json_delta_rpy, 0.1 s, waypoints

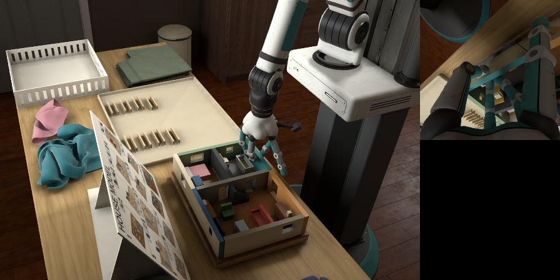R 379 117 84, -2 -2 -100, 100 -1 -2, 13, tips 0 -16 146, 100 -32 140, 8 11 146, -8 11 146, -89 -29 146. Base. Camera 920 954 867, -34 -73 -60, -92 40 3

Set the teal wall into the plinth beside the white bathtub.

{"arm": {"position": {"x": -1.8, "y": -0.1, "z": 9.7}, "rotation": {"roll": 0.2, "pitch": 0.1, "yaw": 0.0}, "grip": 0.24, "thumb": {"thumb_x": 0.0, "thumb_y": -12.6, "thumb_z": -0.2}, "index": {"index_x": 7.0, "index_y": -2.0, "index_z": -5.0}, "middle": {"middle_x": 8.0, "middle_y": 11.3, "middle_z": 0.5}, "ring": {"ring_x": -8.1, "ring_y": 11.4, "ring_z": -0.3}, "little": {"little_x": -17.5, "little_y": -6.5, "little_z": -11.6}}, "base": {"forward": 0.4, "left": 0.7, "turn_left": 0.0}}
